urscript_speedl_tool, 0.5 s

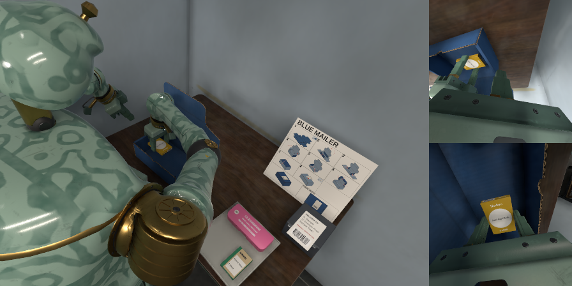R -158 739 715, -9 99 7, -67 0 -75, 53. L -273 654 769, 42 88 23, -34 -8 94, 0. Base. Camera 1532, 6 71 71, 100 -8 0

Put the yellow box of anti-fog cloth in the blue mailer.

speedl(in_tool([0.010, -0.001, 0.084, 0.00, 0.00, 0.00]), a=5) # right
rq_move(145) # right
speedl(in_tool([0.000, 0.000, 0.000, 0.00, 0.00, 0.00]), a=5) # left
rq_move(254) # left
set_base([0.000, 0.000, 0.000])
